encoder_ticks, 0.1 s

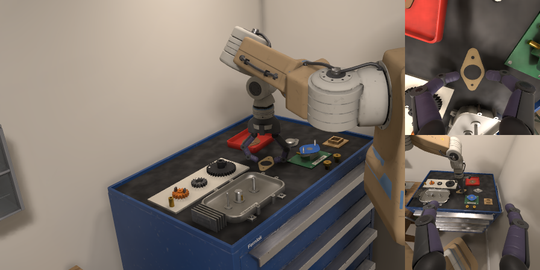R joints 156 9 -106 137 -34 -21 -90, 314 57 324, 57 65 -50, 75 -66 0, 126, tips 0 -74 146, 0 74 147. L joints 103 33 -128 71 -63 20 -158, 469 375 3, 0 0 -100, -28 -96 0, 45, tips 0 31 130, 0 -31 130. Torso joints 589. Base. Camera -777 462 634, 92 6 -39, 3 -99 -10
3826,2155,843,3607,1658,1813,1024,126,0,-74,146,0,74,147,3219,2425,587,2851,1332,2274,253,45,0,31,130,0,-31,130,589,0,0,2048

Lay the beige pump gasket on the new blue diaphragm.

3826,2155,843,3607,1658,1813,1024,126,0,-74,146,0,74,147,3210,2425,587,2849,1340,2269,253,45,0,31,130,0,-31,130,589,0,0,2048
